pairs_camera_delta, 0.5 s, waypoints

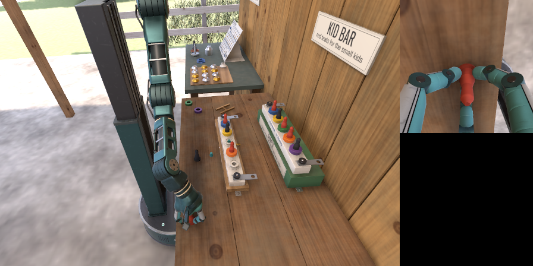R -32 309 763, 5 77 64, -85 -30 43, 20, tips 0 -17 153, 16 9 153, -16 9 153. Base. Camera 747, -5 -77 -64

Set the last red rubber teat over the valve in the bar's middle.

position x=+6 y=-61 z=-37 rotation rx=-0.4 ry=-0.5 rz=-0.3 grip=-18 thumb thumb_x=+0 thumb_y=+9 thumb_z=-4 index index_x=-11 index_y=-6 index_z=-5 middle middle_x=+11 middle_y=-7 middle_z=-6 | base forward=+0 left=+0 turn_left=+0.0
